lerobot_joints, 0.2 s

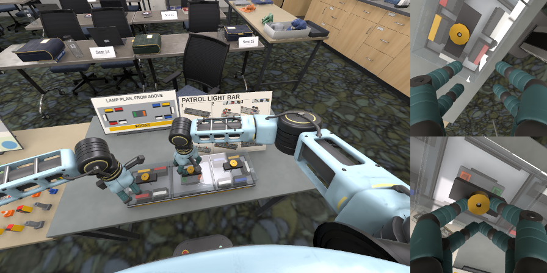R joints 71 13 -94 90 71 -82 -39, 417 16 964, 0 0 -100, -46 89 0, 22, tips 18 -19 131, 19 20 131, -19 6 126, -19 -6 126. L joints 73 68 -95 131 -108 79 -83, 343 221 1000, 0 0 -100, -85 -53 1, 43, tips 19 30 131, 19 -30 131, -19 -30 131, -19 29 131. Torso joints 839. Base. Camera 128 -10 1531, 60 -9 -79, -15 -99 0
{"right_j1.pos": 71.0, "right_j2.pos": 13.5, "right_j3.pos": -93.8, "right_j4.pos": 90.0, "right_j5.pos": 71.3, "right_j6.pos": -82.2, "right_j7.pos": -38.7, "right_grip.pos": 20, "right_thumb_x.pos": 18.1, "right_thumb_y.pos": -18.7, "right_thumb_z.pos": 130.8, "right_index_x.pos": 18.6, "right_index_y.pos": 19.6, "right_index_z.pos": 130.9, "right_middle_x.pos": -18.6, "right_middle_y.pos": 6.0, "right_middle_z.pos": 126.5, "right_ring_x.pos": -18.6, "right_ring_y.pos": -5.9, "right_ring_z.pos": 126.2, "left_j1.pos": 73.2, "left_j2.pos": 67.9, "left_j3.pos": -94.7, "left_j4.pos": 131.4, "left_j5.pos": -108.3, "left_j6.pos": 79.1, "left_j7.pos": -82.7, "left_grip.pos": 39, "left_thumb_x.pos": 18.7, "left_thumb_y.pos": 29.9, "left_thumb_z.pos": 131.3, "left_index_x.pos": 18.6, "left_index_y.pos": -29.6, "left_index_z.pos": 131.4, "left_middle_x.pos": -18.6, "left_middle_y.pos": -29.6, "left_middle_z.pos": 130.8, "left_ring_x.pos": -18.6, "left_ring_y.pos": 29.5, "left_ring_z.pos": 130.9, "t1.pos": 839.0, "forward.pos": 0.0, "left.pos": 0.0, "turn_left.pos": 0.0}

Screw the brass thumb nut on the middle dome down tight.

{"right_j1.pos": 68.2, "right_j2.pos": 15.7, "right_j3.pos": -90.4, "right_j4.pos": 91.5, "right_j5.pos": 68.8, "right_j6.pos": -84.4, "right_j7.pos": -3.2, "right_grip.pos": 7, "right_thumb_x.pos": 18.4, "right_thumb_y.pos": -4.0, "right_thumb_z.pos": 125.7, "right_index_x.pos": 18.6, "right_index_y.pos": -1.2, "right_index_z.pos": 122.9, "right_middle_x.pos": -18.6, "right_middle_y.pos": -0.1, "right_middle_z.pos": 123.0, "right_ring_x.pos": -18.6, "right_ring_y.pos": 0.9, "right_ring_z.pos": 123.1, "left_j1.pos": 73.2, "left_j2.pos": 68.0, "left_j3.pos": -94.7, "left_j4.pos": 131.5, "left_j5.pos": -108.3, "left_j6.pos": 79.1, "left_j7.pos": -82.7, "left_grip.pos": 39, "left_thumb_x.pos": 18.4, "left_thumb_y.pos": 30.3, "left_thumb_z.pos": 131.3, "left_index_x.pos": 18.6, "left_index_y.pos": -30.3, "left_index_z.pos": 130.9, "left_middle_x.pos": -18.6, "left_middle_y.pos": -29.6, "left_middle_z.pos": 130.6, "left_ring_x.pos": -18.6, "left_ring_y.pos": 29.5, "left_ring_z.pos": 130.7, "t1.pos": 838.9, "forward.pos": -0.1, "left.pos": 0.0, "turn_left.pos": 0.0}
